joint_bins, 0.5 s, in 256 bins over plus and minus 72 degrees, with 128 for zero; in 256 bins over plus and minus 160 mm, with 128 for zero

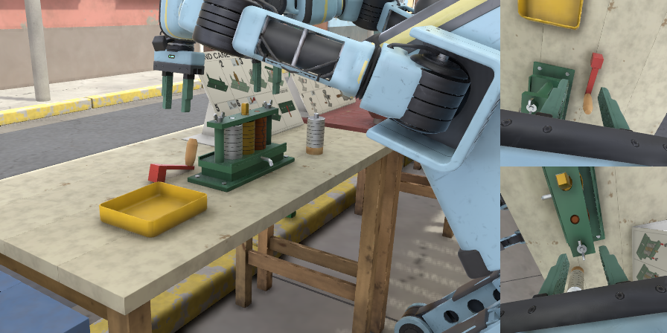R joints 144 21 -102 84 112 -90 -27, 547 -92 998, -1 1 -100, 100 -6 -1, 46. L joints 139 17 -103 62 -77 95 -51, 635 162 983, 1 12 -99, 100 -6 1, 46. Torso joints 346. Base. Camera -99 1039 1201, 50 -81 -30, -85 -53 1

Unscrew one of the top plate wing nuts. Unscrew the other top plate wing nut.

128 128 128 128 128 128 128 108 134 138 133 163 138 120 154 108 128 128 128 128
